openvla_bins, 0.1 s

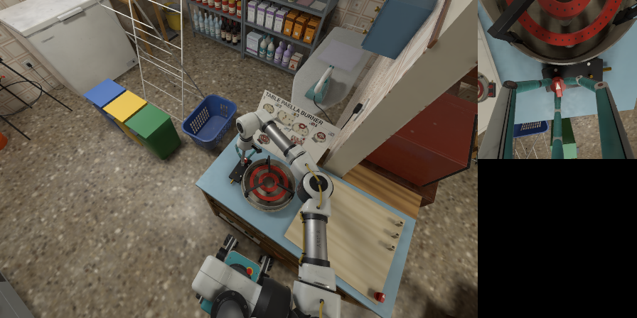R 29 2 1043, -2 50 87, -95 26 -17, 26, tips 0 -18 198, 18 11 199, -15 10 199. Base. Camera 1799, 0 -47 -88

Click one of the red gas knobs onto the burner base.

127 129 130 128 128 128 16 128 128 128 128 128 128 128 128 128 128 128 128
